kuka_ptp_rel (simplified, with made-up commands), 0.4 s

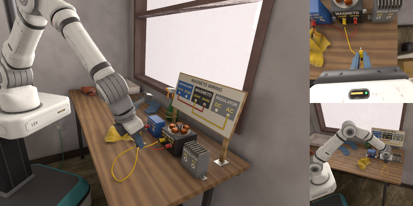R joints 15 42 93 34 40 -90, 681 -78 108, 25 31 -92, 76 -64 -1, 11. Torso joints 390. Base. Camera 863 -562 449, -25 90 -35, 96 28 5

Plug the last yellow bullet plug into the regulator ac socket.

PTP_REL {A1 -0.70, A2 13.67, A3 -22.57, A4 -5.42, A5 6.72, A6 10.01}
GRIP(0.0)
